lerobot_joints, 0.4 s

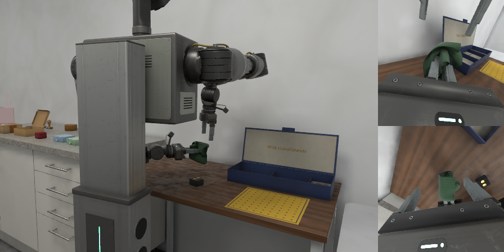R joints 96 12 -103 93 -71 -2 42, 550 -64 206, 13 10 -99, -76 -62 -17, 105. L joints 1 -9 1 93 -52 -9 171, 520 -18 126, 64 -77 0, -77 -63 -9, 12. Torso joints 801. Base. Camera -773 -544 420, 91 40 -12, 41 -91 2
{"right_j1.pos": 95.6, "right_j2.pos": 12.3, "right_j3.pos": -103.3, "right_j4.pos": 93.4, "right_j5.pos": -70.7, "right_j6.pos": -1.9, "right_j7.pos": 42.0, "right_grip.pos": 96, "left_j1.pos": 0.6, "left_j2.pos": -9.2, "left_j3.pos": 1.2, "left_j4.pos": 92.6, "left_j5.pos": -51.6, "left_j6.pos": -9.1, "left_j7.pos": 171.2, "left_grip.pos": 11, "t1.pos": 800.7, "forward.pos": 0.0, "left.pos": 0.0, "turn_left.pos": 0.0}

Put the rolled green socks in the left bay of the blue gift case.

{"right_j1.pos": 90.2, "right_j2.pos": 11.0, "right_j3.pos": -105.1, "right_j4.pos": 92.3, "right_j5.pos": -67.8, "right_j6.pos": -7.4, "right_j7.pos": 42.1, "right_grip.pos": 96, "left_j1.pos": 0.6, "left_j2.pos": -9.3, "left_j3.pos": 1.2, "left_j4.pos": 92.6, "left_j5.pos": -51.6, "left_j6.pos": -9.1, "left_j7.pos": 171.3, "left_grip.pos": 7, "t1.pos": 800.7, "forward.pos": 0.0, "left.pos": 0.0, "turn_left.pos": 0.0}
